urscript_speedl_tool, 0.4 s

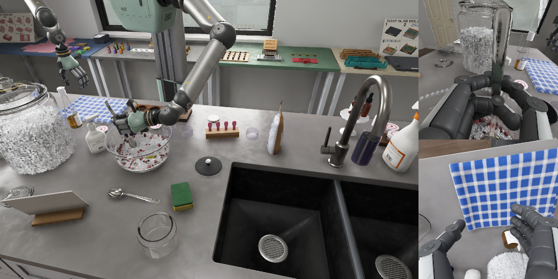R -706 540 1183, 0 100 0, 97 0 -26, 78, tips 0 -50 145, 23 46 147, 0 46 147, -23 47 147. L -391 535 793, -98 20 8, 8 -1 100, 0, tips 0 27 141, 23 22 119, 0 24 83, -23 27 109. Base. Camera 1597, -2 62 79, 100 3 0

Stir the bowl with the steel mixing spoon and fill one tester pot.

speedl(in_tool([0.000, -0.001, 0.000, 0.00, 0.00, 0.00]), a=5) # right
rq_move(96) # right
set_thumb([0.000, 0.000, 0.000]) # right
set_index([0.000, 0.000, 0.000]) # right
set_middle([0.000, 0.000, 0.000]) # right
set_ring([0.000, 0.000, 0.000]) # right
speedl(in_tool([-0.009, -0.175, -0.011, -0.24, -0.09, 0.05]), a=5) # left
rq_move(255) # left
set_thumb([0.000, -0.007, -0.005]) # left
set_index([0.000, 0.002, -0.004]) # left
set_middle([0.000, -0.002, -0.003]) # left
set_ring([0.000, -0.001, -0.002]) # left
set_base([0.000, 0.000, 0.000])
